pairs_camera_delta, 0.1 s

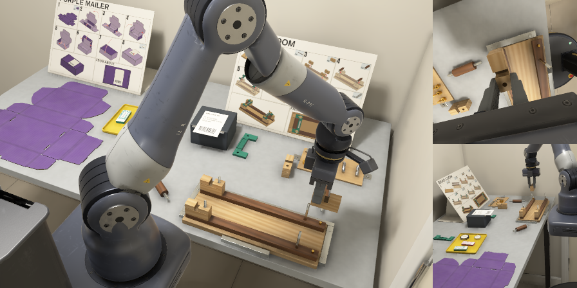R 235 115 907, -2 77 63, -38 58 -72, 22. Base. Camera 789, 2 -77 -64

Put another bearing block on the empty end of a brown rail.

position x=-2 y=+0 z=+1 grip=-22 | base forward=+0 left=+0 turn_left=+0.0
